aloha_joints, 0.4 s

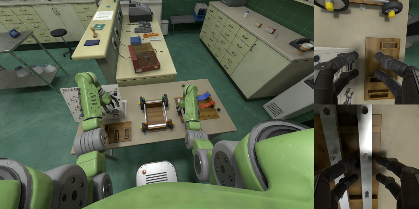R joints 11 8 24 70 136 126 34, 520 -285 24, 0 0 -100, 0 100 0, 34, tips 19 -25 147, 18 25 147, -18 25 147, -18 -25 147. L joints 11 -2 76 34 127 157 108, 515 221 183, -10 -25 -96, -99 0 11, 29, tips 18 22 146, 18 -23 147, -18 -22 146, -18 23 147. Torso joints 788. Base. Head -8 56. Camera 105 -10 794, 55 -8 -83, -14 -99 0
[0.185, -0.041, 1.328, 0.602, 2.212, 2.736, 1.883, 0.23, 0.018, 0.022, 0.146, 0.018, -0.023, 0.147, -0.018, -0.022, 0.146, -0.018, 0.023, 0.147, 0.199, 0.133, 0.411, 1.220, 2.367, 2.202, 0.595, 0.27, 0.019, -0.025, 0.147, 0.018, 0.025, 0.147, -0.018, 0.025, 0.147, -0.018, -0.025, 0.147, 0.788, 0.000, 0.000, 0.000, -0.140, 0.979]

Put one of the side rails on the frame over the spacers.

[0.185, -0.041, 1.328, 0.601, 2.212, 2.736, 1.883, 0.23, 0.018, 0.022, 0.146, 0.018, -0.023, 0.147, -0.018, -0.022, 0.146, -0.018, 0.023, 0.147, 0.199, 0.132, 0.409, 1.222, 2.370, 2.196, 0.599, 0.15, 0.019, -0.015, 0.147, 0.018, 0.016, 0.147, -0.018, 0.017, 0.147, -0.018, -0.016, 0.147, 0.788, 0.000, 0.000, 0.000, -0.138, 0.979]
